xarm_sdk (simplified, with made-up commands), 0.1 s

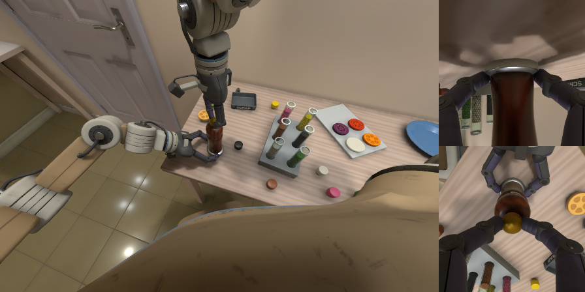R 345 -87 163, 0 0 -100, 100 10 0, 17, tips 0 -17 146, 0 17 146. L 346 -79 18, 0 -79 -61, 100 -1 1, 50, tips 0 33 146, 0 -33 147. Base. Head -18 59. Camera 88 -20 470, 49 -16 -86, -30 -95 0
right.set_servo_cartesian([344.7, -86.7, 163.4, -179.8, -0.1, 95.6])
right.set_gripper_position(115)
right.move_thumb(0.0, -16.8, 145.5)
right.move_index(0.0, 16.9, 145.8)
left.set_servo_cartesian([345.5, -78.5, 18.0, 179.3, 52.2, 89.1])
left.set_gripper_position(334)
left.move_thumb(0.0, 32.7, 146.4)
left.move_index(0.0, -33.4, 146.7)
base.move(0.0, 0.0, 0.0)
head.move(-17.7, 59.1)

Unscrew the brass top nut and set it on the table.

right.set_servo_cartesian([345.7, -87.2, 168.1, -179.7, -0.1, 94.1])
right.set_gripper_position(14)
right.move_thumb(0.0, -1.8, 139.5)
right.move_index(0.0, -4.1, 136.8)
left.set_servo_cartesian([345.7, -77.9, 21.6, 179.7, 51.8, 89.4])
left.set_gripper_position(327)
left.move_thumb(0.0, 33.7, 146.3)
left.move_index(0.0, -32.4, 146.7)
base.move(0.1, -0.1, 0.0)
head.move(-17.7, 59.0)
